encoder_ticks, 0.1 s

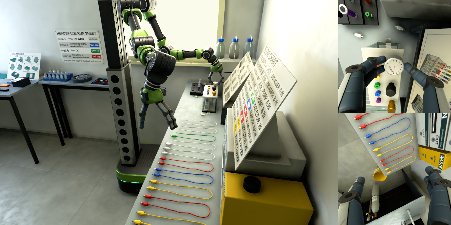R joints 65 57 40 -25 -108 -46, 341 -879 322, 17 -27 -95, 91 -33 26, 126, tips 0 -75 146, 12 74 147, -12 74 147. L joints -20 18 80 -9 -59 -166, 623 41 160, 0 0 -100, 99 -13 0, 38, tips 0 28 145, 12 -27 147, -12 -27 147. Torso joints 825. Base. Camera 499 -1583 757, -13 87 -47, 99 13 -3
2791,2701,2506,1758,819,1528,126,0,-75,146,12,74,147,-12,74,147,1824,2257,2954,1944,1381,161,38,0,28,145,12,-27,147,-12,-27,147,825,0,0,2048

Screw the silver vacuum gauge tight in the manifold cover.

2790,2702,2501,1758,822,1529,126,0,-75,146,12,74,147,-12,74,147,1786,2289,2909,1726,1274,536,45,0,31,145,12,-30,147,-12,-30,147,825,0,0,2048
